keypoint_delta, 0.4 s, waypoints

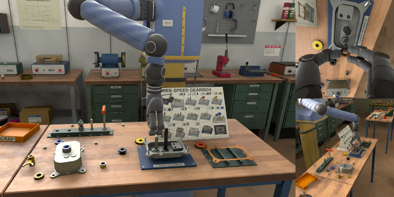R 33 425 856, 0 100 0, 22 0 -98, 14, tips 0 -20 158, 15 17 160, -15 17 160. Base. Camera 552, 1 31 95, 100 -2 0

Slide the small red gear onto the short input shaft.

R513504503503499485497499513t500507497i500494497m500495497 B500500500
